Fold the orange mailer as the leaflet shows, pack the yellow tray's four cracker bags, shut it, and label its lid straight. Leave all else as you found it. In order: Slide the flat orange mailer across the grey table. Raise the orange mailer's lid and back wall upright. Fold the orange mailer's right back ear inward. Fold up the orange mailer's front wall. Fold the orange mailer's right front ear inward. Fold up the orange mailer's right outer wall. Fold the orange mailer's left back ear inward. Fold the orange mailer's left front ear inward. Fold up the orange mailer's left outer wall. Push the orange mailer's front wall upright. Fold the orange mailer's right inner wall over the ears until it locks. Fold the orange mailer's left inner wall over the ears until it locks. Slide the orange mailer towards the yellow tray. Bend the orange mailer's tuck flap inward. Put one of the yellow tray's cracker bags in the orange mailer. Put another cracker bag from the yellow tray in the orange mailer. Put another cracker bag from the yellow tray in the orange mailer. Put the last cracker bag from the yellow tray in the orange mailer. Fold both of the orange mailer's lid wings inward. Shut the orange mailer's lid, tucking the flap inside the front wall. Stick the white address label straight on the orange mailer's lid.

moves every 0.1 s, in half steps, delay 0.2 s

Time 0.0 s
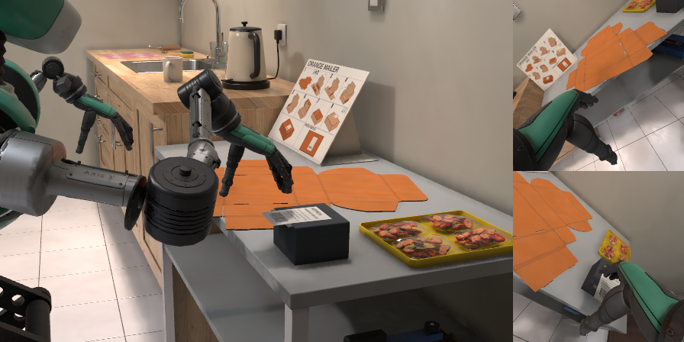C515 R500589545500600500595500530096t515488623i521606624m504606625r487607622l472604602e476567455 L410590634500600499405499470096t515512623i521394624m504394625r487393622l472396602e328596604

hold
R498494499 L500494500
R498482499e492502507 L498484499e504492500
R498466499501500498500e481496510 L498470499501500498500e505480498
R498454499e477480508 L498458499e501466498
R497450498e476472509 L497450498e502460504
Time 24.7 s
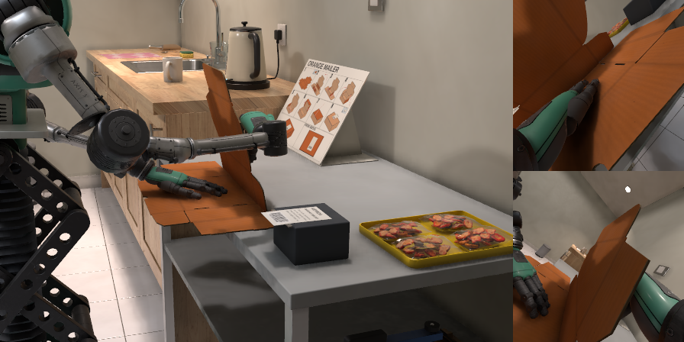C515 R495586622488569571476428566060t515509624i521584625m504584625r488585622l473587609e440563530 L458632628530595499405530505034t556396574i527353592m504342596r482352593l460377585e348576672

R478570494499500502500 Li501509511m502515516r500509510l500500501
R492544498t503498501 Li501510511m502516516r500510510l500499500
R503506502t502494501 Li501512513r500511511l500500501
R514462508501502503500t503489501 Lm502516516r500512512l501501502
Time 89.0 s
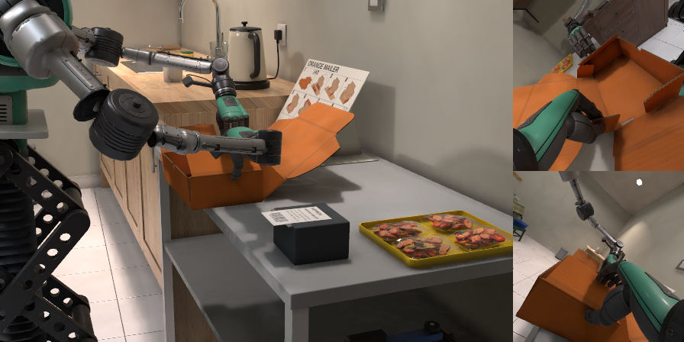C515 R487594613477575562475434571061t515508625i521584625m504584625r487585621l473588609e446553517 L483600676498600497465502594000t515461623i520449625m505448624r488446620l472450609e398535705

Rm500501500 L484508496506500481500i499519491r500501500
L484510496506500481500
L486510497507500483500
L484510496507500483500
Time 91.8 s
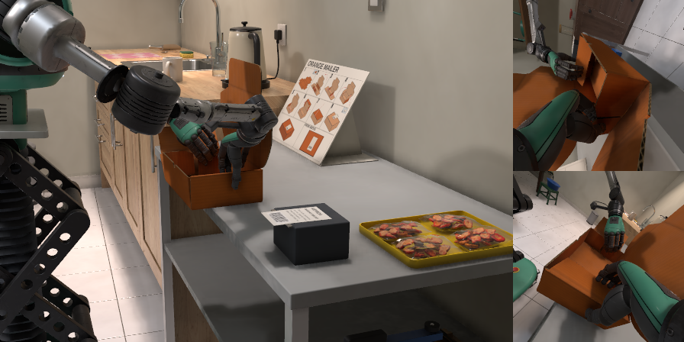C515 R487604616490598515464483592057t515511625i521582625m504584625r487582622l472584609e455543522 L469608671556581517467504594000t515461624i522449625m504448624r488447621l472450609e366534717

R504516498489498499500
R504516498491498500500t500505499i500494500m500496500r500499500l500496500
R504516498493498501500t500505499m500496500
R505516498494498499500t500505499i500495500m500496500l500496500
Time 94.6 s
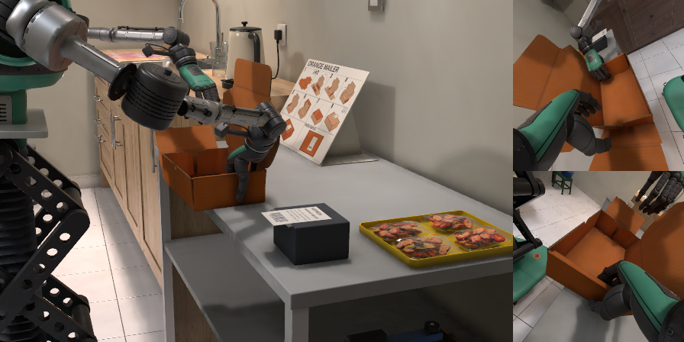C515 R491613611491600497460499592023t515529624i521567625m505567624r488568621l473565609e458543530 L462579671497600502436496577058t515490624i521417625m504417625r488417621l473414609e372525720

hold
Rt503526491i499487497m500496500r500497499
Rt503527490i500486497m500495500
hold
Rt503528489i500485496
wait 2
R502500501500500500500
hold
R500502500 L502500501
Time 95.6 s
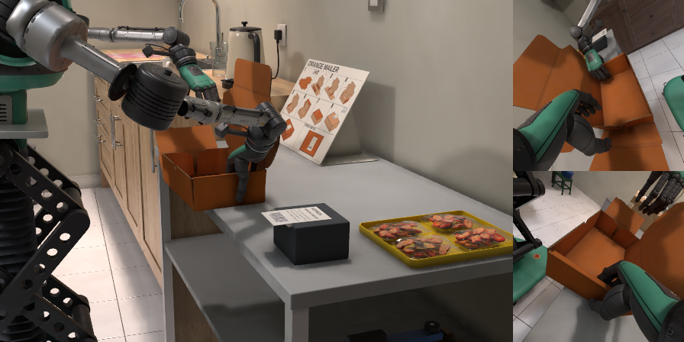C515 R491613611491600497460499591023t516529624i521566625m505567624r488567621l473565609e458543530 L463579670497600502436496577058t515490624i521417625m504417625r488417621l473414609e372525720

hold
L500500500
R500500500500500500500
hold
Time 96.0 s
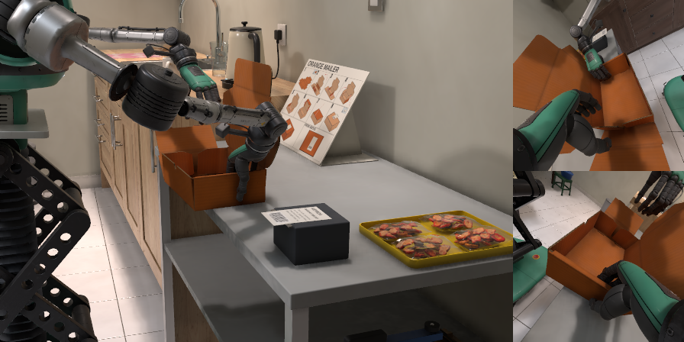C515 R491613612490599498460498591022t516530624i521566625m505567625r487567621l473565609e458543530 L463579671497600502436496577058t515490624i521417625m504417625r488417621l473414609e373525720

hold
hold
Rt502522492i499488497m500496499
Rt501509498i500495499m500498500r500499500
Rt500499500i500501500m500501500r500501500
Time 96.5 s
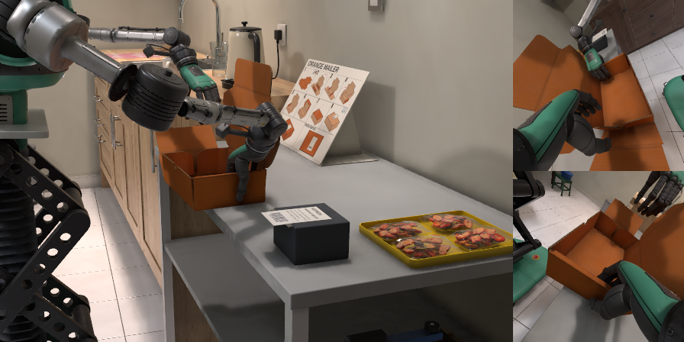C515 R491613612490599498460498591023t516530624i521567625m505567625r487567621l473565609e458543530 L463579671497600502436496577058t515490624i521417625m504417625r488417621l473414609e373525720

Ri501500500
Rt500501500i500499500
Ri500499500m500499500
Rt500503500i499499500m499500500r500497501
R499504497498500499500t500507498i499497499m500499500r500496501
R498506496t500511497i499494498m500498499
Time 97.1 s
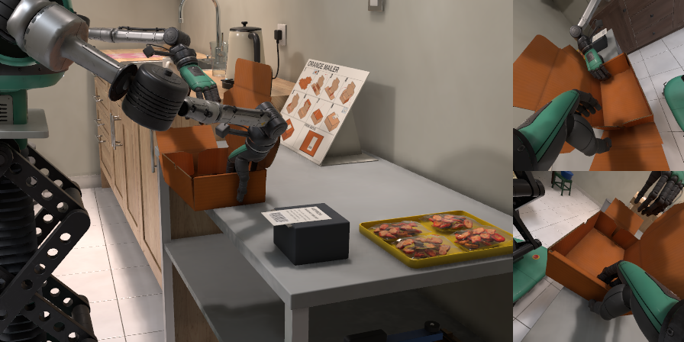C515 R491613612490599498460498591026t516528624i522568625m505568625r487568621l473565609e458543530 L463579671497600502436496577058t515490624i521417625m504417625r488417621l473414609e373525720

R498506495503500502500t501520493i500490497m500495498r500497499
R500506496509500505500t503529489i500485496m500493498r500495498
R501504494512500507500t503529489m500493498
R500504496514500508500i499484495
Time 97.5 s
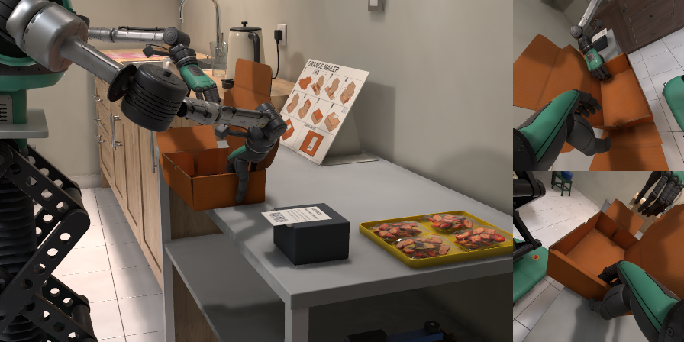C515 R491613611490599499459496591023t516530624i521567625m504567624r487566622l473565609e457544530 L463579671497600502436496577058t515490624i521417625m504417625r488417621l473414609e373525720

R501504498t502526490m500493498
R500502500503502502500t502523491i499484495r501495499
hold
Rt502522491i499483495m500492498r501495499l500498500
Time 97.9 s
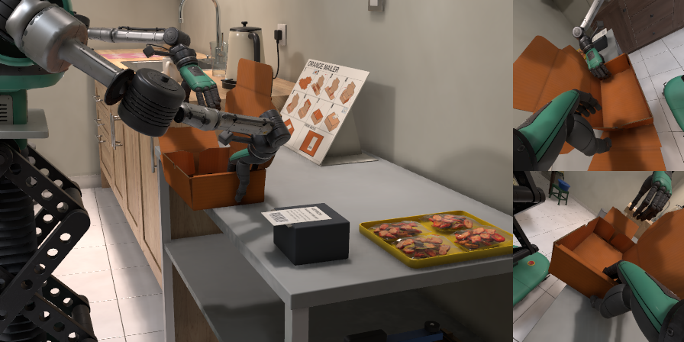C515 R491613611486599507460488591015t516536623i521566625m504566624r487564621l473565609e456545529 L463579671497600502436496577058t515490624i521417625m504417625r488417621l473414609e373525720

hold
hold
Rt502523491i500484495m501493498r500496499l500498500
hold
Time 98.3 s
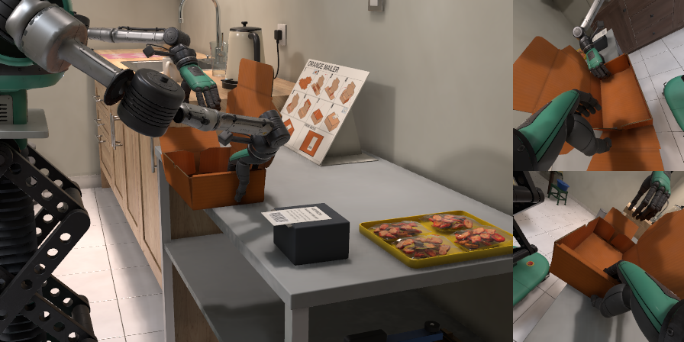C515 R491613611486599507460488591011t516537622i521563625m504563624r488562621l473563609e456546529 L463579671497600502436496577058t515490624i521417625m504417625r488417621l473414609e373525720

hold
Rt502521491i499484494m500494498r500496499l500498500
Rt501516493i499488495m500495498r500497499
Rt500506498i499495499m500498500r500499500l500499500
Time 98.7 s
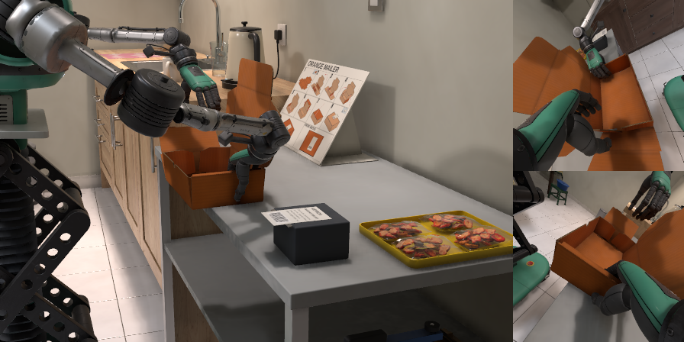C515 R491614611486599507460488591004t516541622i522560625m505560624r488560621l473562609e456546529 L463579671497600502436496577058t515490624i521417625m504417625r488417621l473414609e373525720

Rt500499500i500501500m500501500r500501500l500502500
Rt500498500i500502500m500502500r500502500l500503500
Rt500498500i500502500m500503500r500503500l500504500
Rt500498500i500502500m500503500r500503500l500504500
